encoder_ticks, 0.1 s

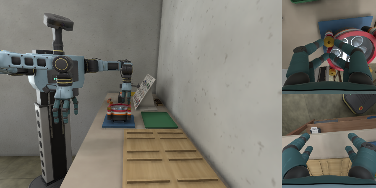R joints 103 41 -100 95 -81 87 102, 501 -163 162, 2 0 -100, -66 75 -1, 87, tips 19 -52 131, 19 52 131, -19 52 131, -19 -52 131. L joints 96 73 -96 121 -89 89 -3, 406 288 124, 0 0 -100, 64 -77 0, 18, tips 18 17 131, 19 -17 131, -19 -6 127, -19 6 127. Torso joints 704. Base. Camera 1146 -446 422, -62 75 -23, 76 65 5
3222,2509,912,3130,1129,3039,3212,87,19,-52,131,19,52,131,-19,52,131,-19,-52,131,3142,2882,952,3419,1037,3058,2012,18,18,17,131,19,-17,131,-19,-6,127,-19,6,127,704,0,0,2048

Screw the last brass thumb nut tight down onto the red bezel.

3222,2508,912,3129,1129,3039,3212,88,19,-52,131,19,52,131,-19,52,131,-19,-52,132,3129,2909,968,3425,1032,3064,1543,4,18,5,126,19,2,123,-19,0,124,-19,-1,124,704,0,0,2048
